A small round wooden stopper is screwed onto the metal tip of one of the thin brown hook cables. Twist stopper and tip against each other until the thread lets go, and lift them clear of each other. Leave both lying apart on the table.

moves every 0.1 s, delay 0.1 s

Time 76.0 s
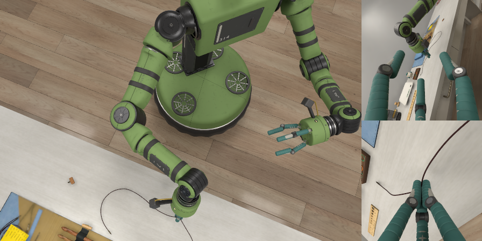C576 R499769235483589458438524574002e460730309 L572731291404503472478551583064e623764367

R505515499
R503508500
R501503500
hold
hold
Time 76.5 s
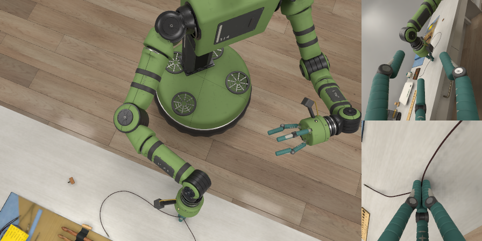C576 R501774235483589458437523574002e462733308 L572731291404503472478551583064e623764367

R500497500500500500521
R500494500
R500490500
R500486501
R501479503
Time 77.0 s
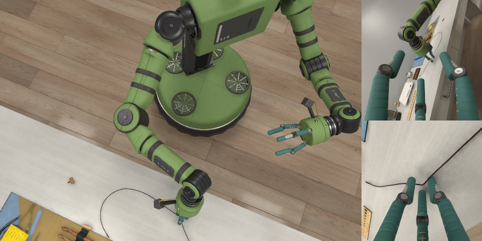C576 R501772235483589458437523574023e462733308 L572731291404503472478551583064e623764367

R502471504
R503461507
R504455510
R505452512
R505454512
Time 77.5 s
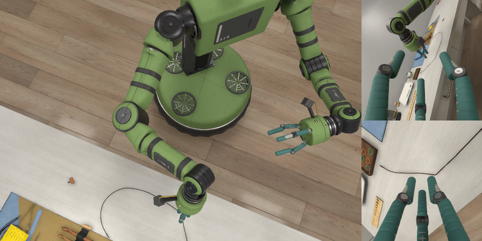C576 R502757238483589457437523574023e463728307 L572731291404503472478551583064e623764367

R505460511
R504467509e504482497
R503476507e502483498
R502483505
R500490502
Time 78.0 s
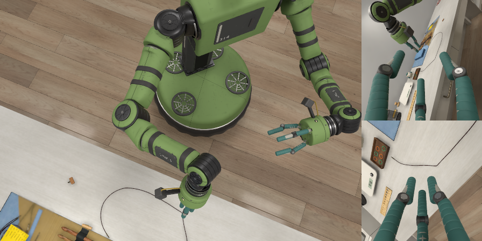C576 R504741242483589457437523574023e464720306 L572731291404503472478551583064e623764367

hold
R500499500
hold
hold
hold
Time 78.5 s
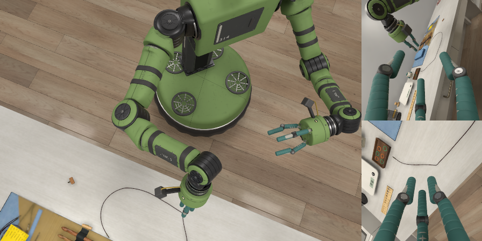C576 R504740242483589458437523574023e464719306 L572731291404503472478551583064e623765367

hold
hold
hold
hold
hold
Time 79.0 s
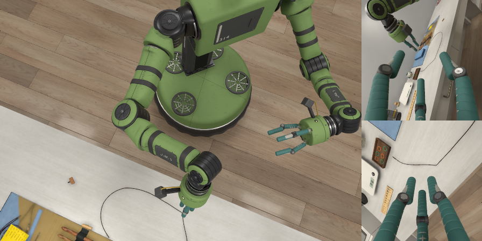C576 R504740242483589458437523574023e464719306 L572731291404503472478551583064e623765367

done
